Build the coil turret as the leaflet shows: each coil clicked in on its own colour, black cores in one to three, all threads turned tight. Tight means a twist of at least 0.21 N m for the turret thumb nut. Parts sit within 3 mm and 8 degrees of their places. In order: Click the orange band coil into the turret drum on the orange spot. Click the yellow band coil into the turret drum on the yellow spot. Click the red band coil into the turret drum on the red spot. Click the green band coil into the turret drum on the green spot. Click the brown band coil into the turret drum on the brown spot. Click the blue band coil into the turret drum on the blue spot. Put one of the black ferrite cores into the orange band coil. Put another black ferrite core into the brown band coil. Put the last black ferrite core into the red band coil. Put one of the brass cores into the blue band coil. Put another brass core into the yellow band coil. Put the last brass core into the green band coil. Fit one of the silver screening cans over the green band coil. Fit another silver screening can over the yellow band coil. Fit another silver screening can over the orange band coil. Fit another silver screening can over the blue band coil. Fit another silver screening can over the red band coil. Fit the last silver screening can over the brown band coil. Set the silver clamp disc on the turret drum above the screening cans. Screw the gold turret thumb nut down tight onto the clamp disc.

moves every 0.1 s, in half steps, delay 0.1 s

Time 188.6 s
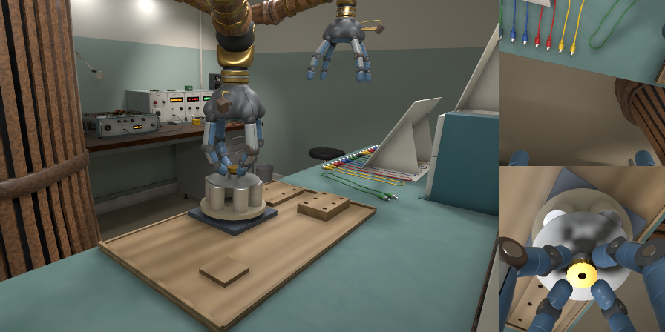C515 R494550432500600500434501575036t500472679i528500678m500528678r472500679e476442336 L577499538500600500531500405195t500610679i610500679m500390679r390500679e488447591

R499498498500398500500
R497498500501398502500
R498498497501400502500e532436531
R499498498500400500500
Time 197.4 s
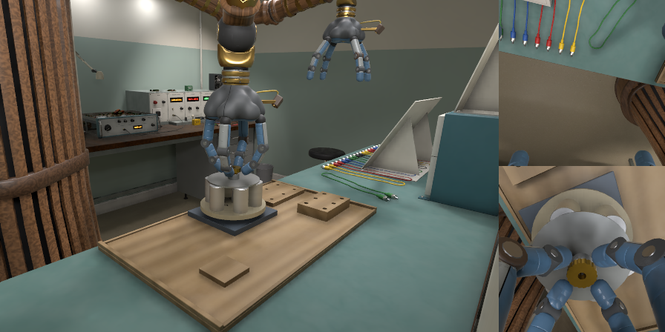C515 R494550432500600500477500403036t500472678i528500678m500528679r472500678e494406358 L577499538500600500531500405195t500610679i610500679m500390679r390500679e488447591

hold
hold
R497498500
R497498500500502500500t500504500i496500500m500495500r504500500
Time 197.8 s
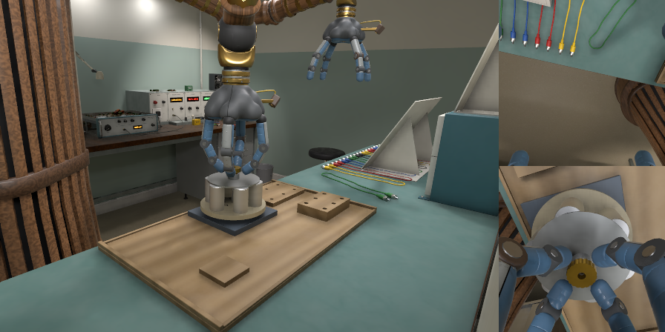C515 R494550432499600500482500402036t500472678i528500678m500528679r472500678e494405359 L577499538500600500531500405195t500610679i610500679m500390679r390500679e488447591

R497498500500506500500
R497500500500510500500t500504500m500495500r504500500
R496500498500512500500t500504500i496500500m500499500r505500500
R498500497500528500500t500504500i496500500
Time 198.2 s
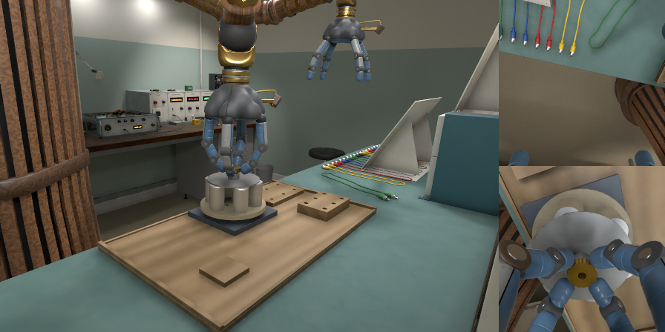C515 R494550432499600500477500403029t500476679i525500679m500525679r475500679e494406358 L577499538500600500531500405195t500610679i610500679m500390679r390500679e488447591

R499500498500566500500t500501500i499500500m500498499r501500500
R499500498499594498500t500505497i493501496m500490495r507500496
R498500497499604498500t500510494i485501492m500482491r515499491e478552459
R496500498502604499500t500514492i480501489m499477488r521499488
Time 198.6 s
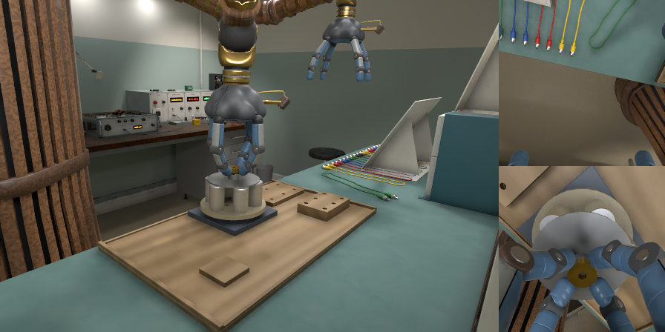C515 R494550432499600500445500416028t500477679i524499679m500525680r476500680e491413352 L577499539500600500531500405195t500610679i610500679m500390679r390500679e488447591

R497498500502604499500t500513493
R497498500500604500500m499480489r519500490e476554473
R497498500500604500500
R497498500499604498500
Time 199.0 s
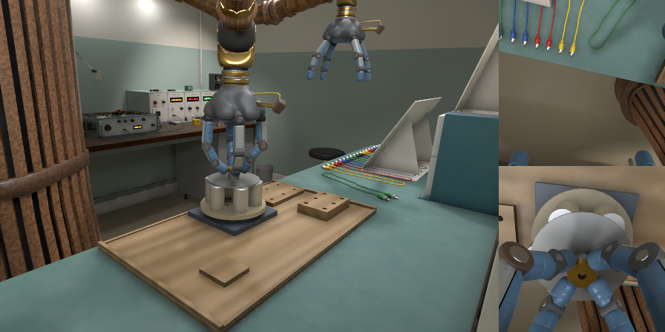C515 R494550432500600501402500481025t500478678i522499678m500523679r478500678e485425343 L577499538500600500531500405195t500610679i610500679m500390679r390500679e488447591

R497498500499604498500i482502490
R497498500500602500500
R497498500500588500500e473552485
R497498500500572500500
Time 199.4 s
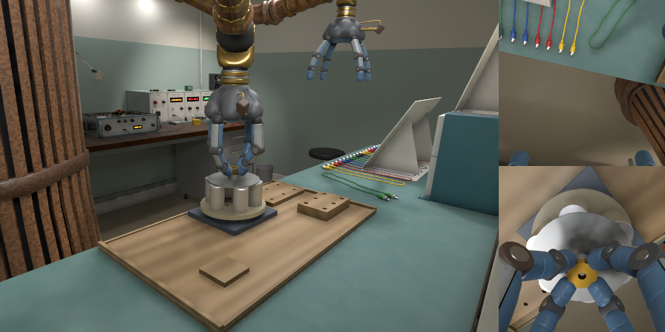C515 R494550432500600500424500565025t500478678i522499678m500523679r478500678e478439337 L577499538500600500531500405195t500610679i610500679m500390679r390500679e488447591

R498498501500564500500
R497498500500562500500
R497498500499562498500
R497498500499562498500
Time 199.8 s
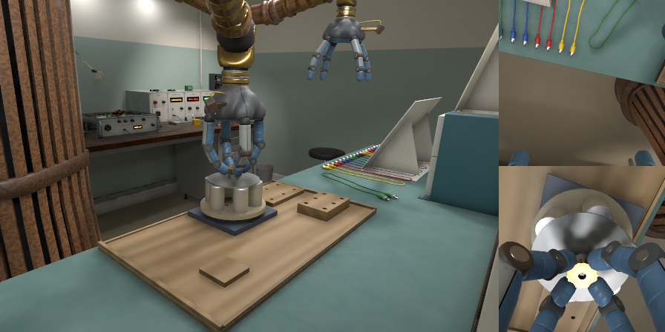C515 R494550432500600500466500594025t500478678i522500678m500523679r478500678e472448335 L577499538500600500531500405195t500610679i610500679m500390679r390500679e488447591

R497498500500562500500e480536498
R498498501500562500500
R498498501500562500500r519498490
R497498500500562500500
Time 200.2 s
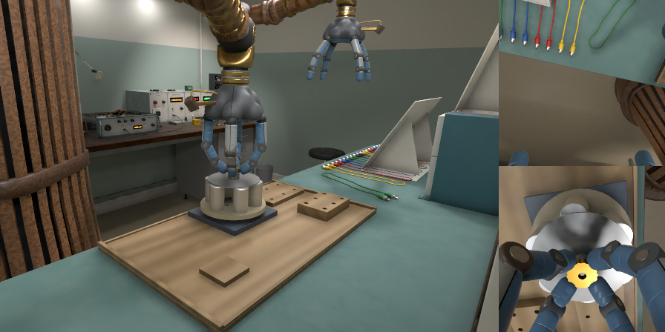C515 R494551432500600500513500599025t500478678i522499678m501523678r478500678e467457334 L577499538500600500531500405195t500610679i610500679m500390679r390500679e488447591

R497498500500548500500i481504490m497480490
R497498500499530498500
R498498501499522498500
R497498500500498500500t500513493i481505489m495480489r518496490
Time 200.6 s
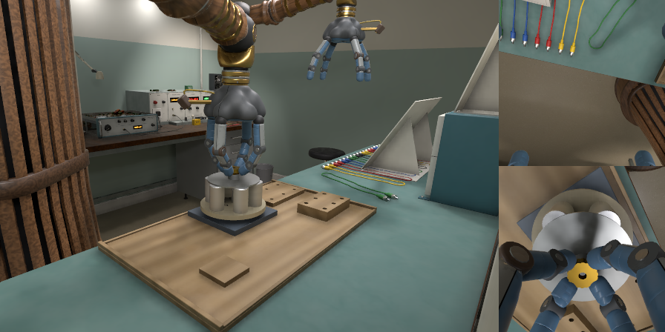C515 R494551431500600500547500588025t500478678i523498678m502523679r478501678e463464334 L577499538500600500531500405195t500610679i610500679m500390679r390500679e488447591

hold
hold
hold
hold
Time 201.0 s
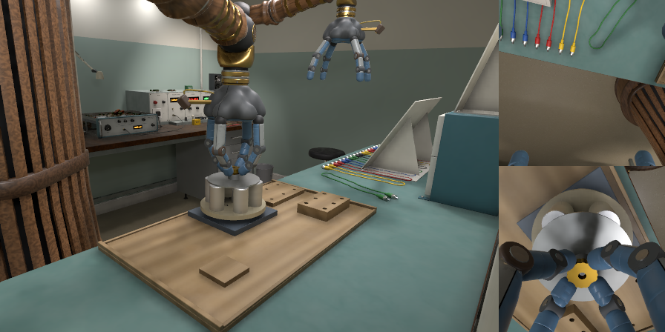C515 R494551432500600500546500589025t500478678i523499678m501523679r478500678e463464334 L577499538500600500531500405195t500610679i610500679m500390679r390500679e488447591

R499498498500504500500
R500498500500512500500
R500498500502522499500i481505489m495480489r518496489
R499498498502530499500
R499498498500536500500
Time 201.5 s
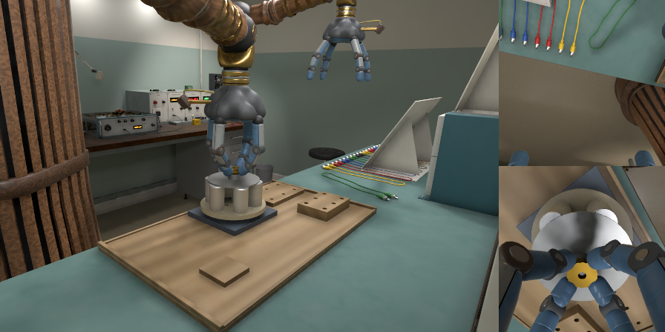C515 R494551432500600500553500585025t500478678i523498678m501522679r478500678e461466333 L577499538500600500531500405195t500610679i610500679m500390679r390500679e488447591

R500498500500538500500
R500498500500536500500i481507489r518495490
R497498500499536498500m493481489r518494490
R497498500499536498500e491520507
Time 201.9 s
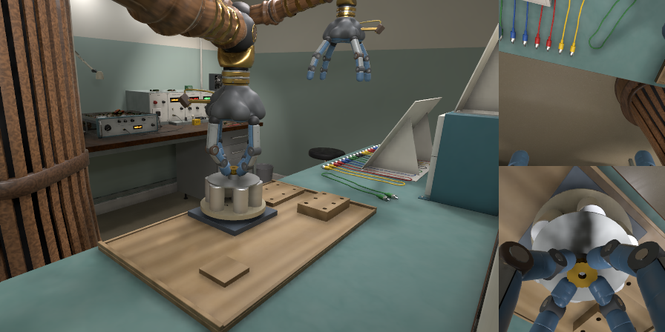C515 R494551432500600500573500568025t500478678i523498678m502522679r478501678e457471334 L577499538500600500531500405195t500610679i610500679m500390679r390500679e488447591

R498498501500536500500
R500498500500536500500i481509489m492481489r518493490
R500498500500534500500
R500498500499524498500i481511489m489481490r518490490
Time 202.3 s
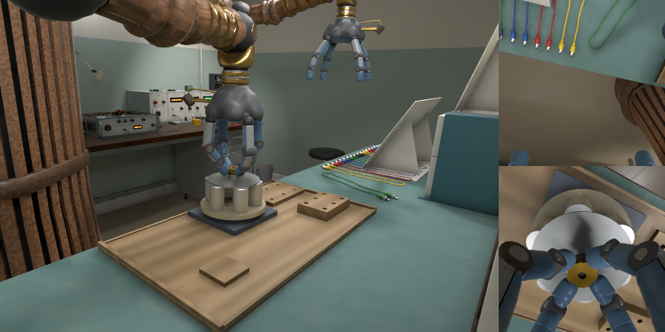C515 R494551432500600500588500547025t500477679i523497678m504522678r478502678e454476335 L577499538500600500531500405195t500610679i610500679m500390679r390500679e488447591

hold
Ri483506490m488483490r519489489
R498498497t501515492i484502491m487483491
R498498497500504500500
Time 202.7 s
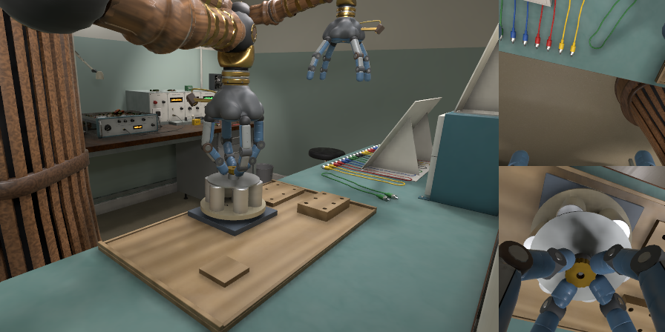C515 R494551432500600500592500539025t500477679i521504677m503521678r477502678e453478336 L577499538500600500531500405195t500610679i610500679m500390679r390500679e488447591

R498498497502514499500i483500491m496484491r519494489
R499498498502524499500i483499491m500484491r518499490
R499498498500530500500
R499498498500530500500
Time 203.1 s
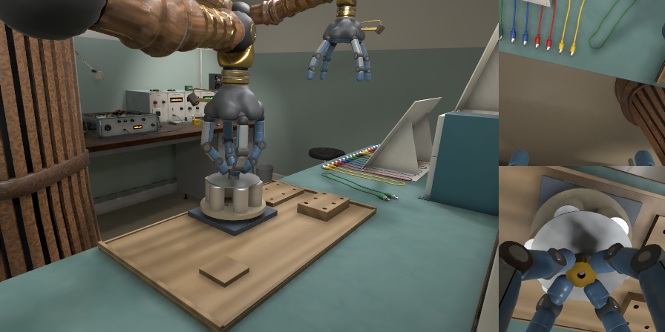C515 R494550432500600500594500533025t500477679i522503678m495521678r478496678e451480336 L577499538500600500531500405195t500610679i610500679m500390679r390500679e488447591

R497498500500530500500
R497498500500528500500
R497498500500518500500
hold
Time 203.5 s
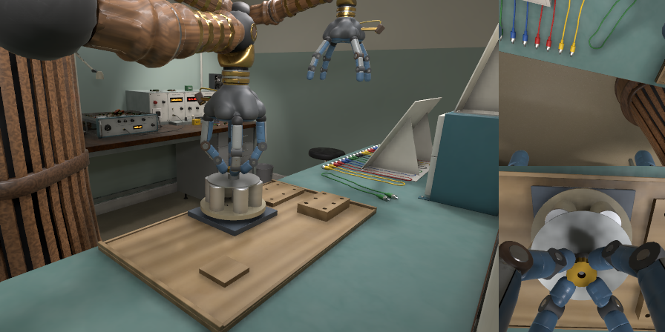C515 R494550432500600500600500510026t500477679i523499678m499522678r478499678e447485338 L577499538500600500531500405195t500610679i610500679m500390679r390500679e488447591

R497498500499504498500
Re507496502
Ri481503490m497482491
hold
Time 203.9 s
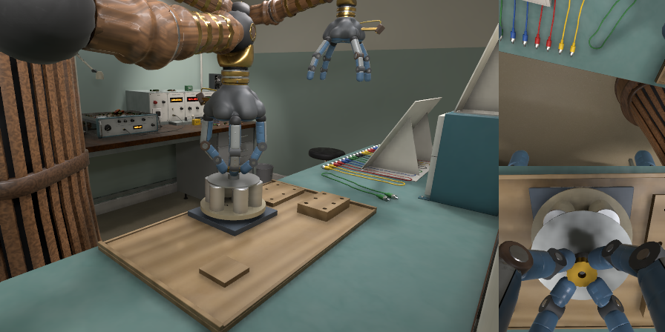C515 R494550432500600500600500507026t500477679i523499678m499522678r478500678e447485338 L577499538500600500531500405195t500610679i610500679m500390679r390500679e488447591

Rt500512493i485503492m498487493r513496493
Rt500504498i495501498m499495498r505498498
Rt500499500i501500500m499500500r499500500
Rt500499500m499501500
Rt500498500i502501500m499502500r498499500
Rt500498499m499502499r498499499
Rt500494500i506501500m500507500r494499500
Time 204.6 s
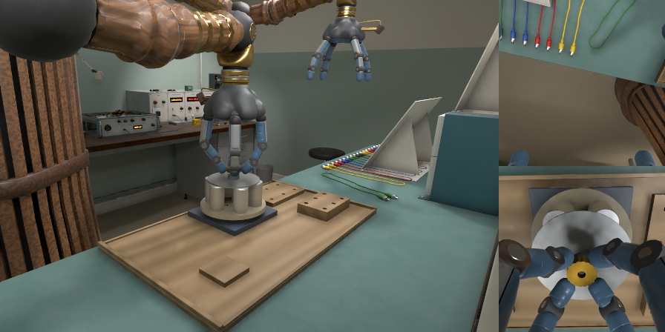C515 R494550432500600500600500506031t500474679i526499678m499525679r475500678e448485338 L577499538500600500531500405195t500610679i610500679m500390679r390500679e488447591

Rt500489500i511501500m500512500r487500500
Rt500485500i516501500m501516500r483500501
Rt500483500i519501501m501518500r481500501
Rt500482500i520500501m501519500r481500501
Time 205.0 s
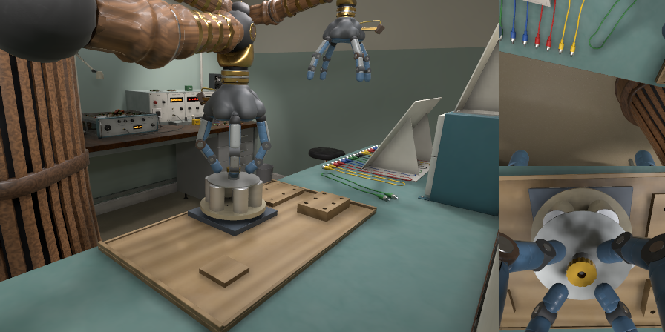C515 R494550432500600500600500506056t500461679i537500678m500537679r462500678e448485338 L577499538500600500531500405195t500610679i610500679m500390679r390500679e488447591

Rt500487500m500515500r486500500
Rt500492500
hold
R499496498
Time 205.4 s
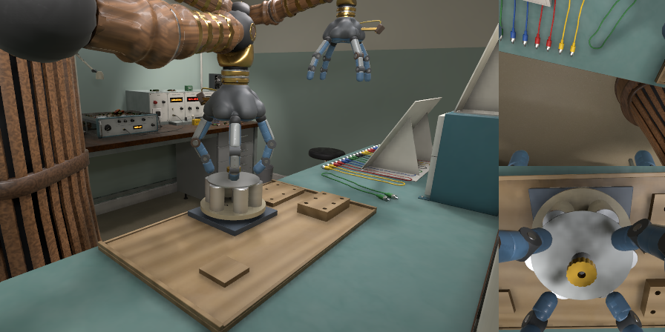C515 R494550432500600500600500506088t500446679i554500679m500554679r446500679e448485338 L577499538500600500531500405195t500610679i610500679m500390679r390500679e488447591

R497486500
R496472501
R487448503e519482498
R477426506e542450485
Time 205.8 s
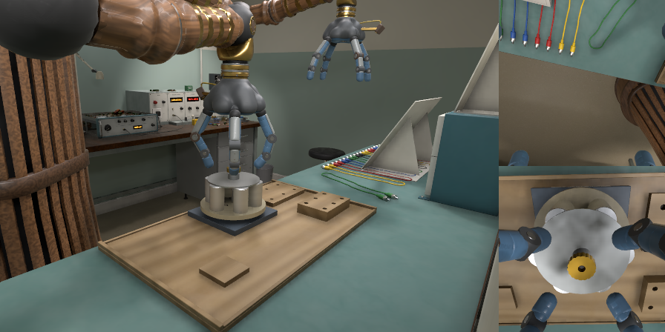C515 R494547432500600500600500506090t500445679i554500679m500555679r445500679e448484338 L577499538500600500531500405195t500610679i610500679m500390679r390500679e488447591

R463412511e558424480
R451408515e569402481
R450416517e563408489
R453426514e552422495
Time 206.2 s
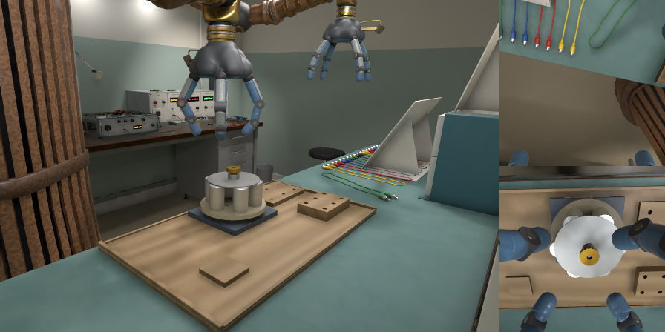C515 R485527434501600500600499506090t500445679i554500679m500555679r445500679e459469334 L577499538500600500531500405195t500610679i610500679m500390679r390500679e488447591

R467446510e542432498
R484464505e527454499
R493482501
hold
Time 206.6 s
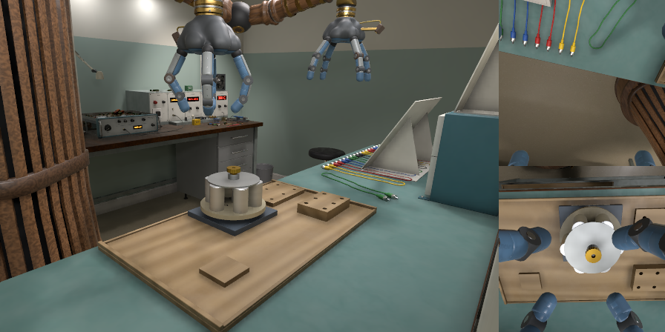C515 R480516436501600500600499506090t500445679i554500679m500555679r445500679e468455333 L577499538500600500531500405195t500610679i610500679m500390679r390500679e488447591

hold
hold
hold
hold
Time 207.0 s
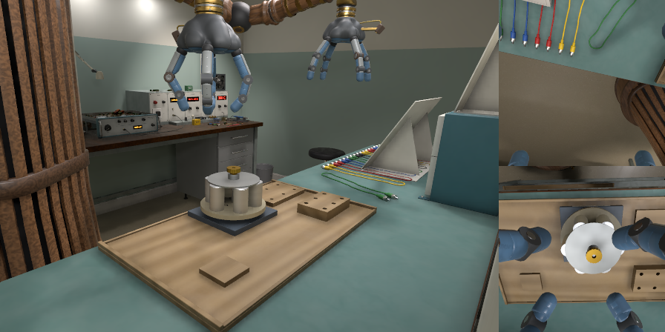C515 R480516436500600500600500506090t500445679i554500679m500555679r445500679e468455333 L577499538500600500531500405195t500610679i610500679m500390679r390500679e488447591

hold
hold
hold
hold
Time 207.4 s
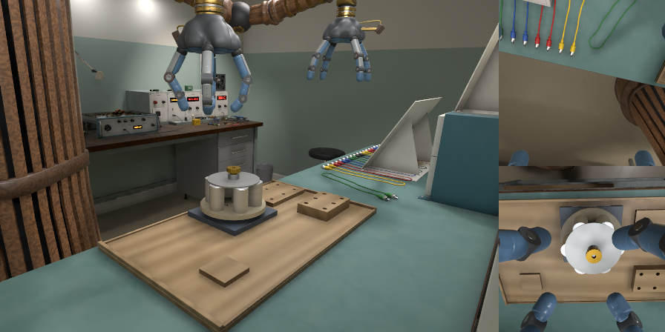C515 R480516436500600500600500506090t500445679i554500679m500555679r445500679e468455333 L577499538500600500531500405195t500610679i610500679m500390679r390500679e488447591

hold
hold
hold
hold
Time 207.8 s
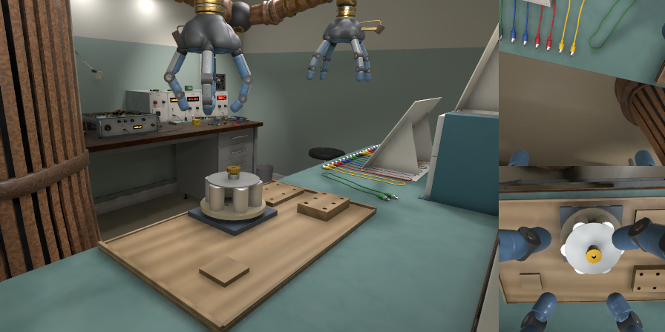C515 R480516436500600500600500506090t500445679i554500679m500555679r445500679e468455333 L577499538500600500531500405195t500610679i610500679m500390679r390500679e488447591

done
